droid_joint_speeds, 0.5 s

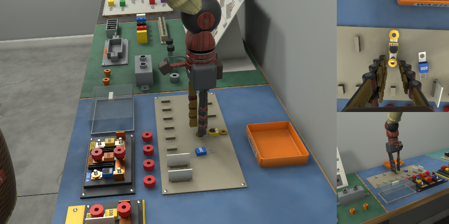R joints -19 33 33 74 0 40 1, 645 207 42, 0 0 -100, 30 -95 0, 25. Torso joints 302. Camera 696 -511 583, -15 81 -57, 99 15 -4

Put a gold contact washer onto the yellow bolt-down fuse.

[0.00, 0.04, 0.01, -0.02, 0.00, -0.04, 0.00, 0.81, 0.000]
